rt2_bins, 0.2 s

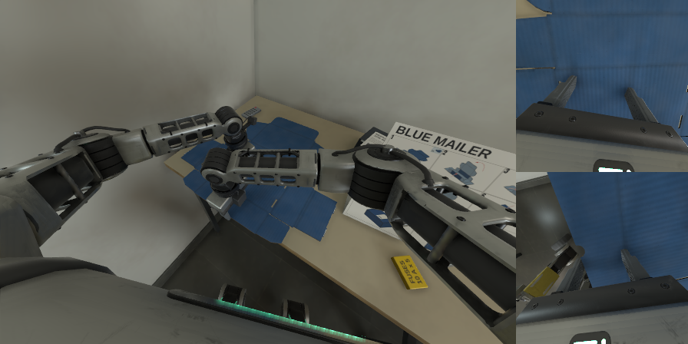R 340 136 812, 8 -3 -100, 93 -37 9, 67. L 521 141 817, 20 -15 -97, -60 -80 0, 89. Base. Head 12 52. Camera 111 15 1293, 61 13 -78, 20 -98 0

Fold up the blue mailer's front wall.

0 129 128 134 128 128 128 102 128 128 128 128 128 128 49 128 128 128 128 128
